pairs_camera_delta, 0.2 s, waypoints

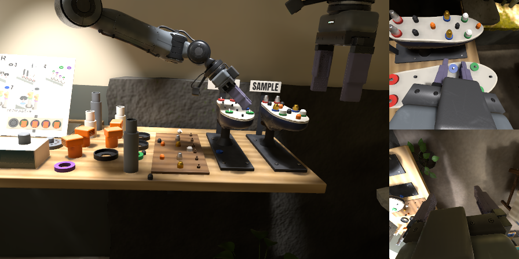R 240 -71 522, -6 96 27, 8 28 -96, 94. L 156 -80 924, 69 72 7, -17 26 -95, 29. Base. Camera 345, 6 -96 -27

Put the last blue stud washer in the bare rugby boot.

R: position x=+0 y=+0 z=+0 | L: position x=-1 y=-14 z=-4 rotation rx=-0.1 ry=+0.0 rz=+0.1
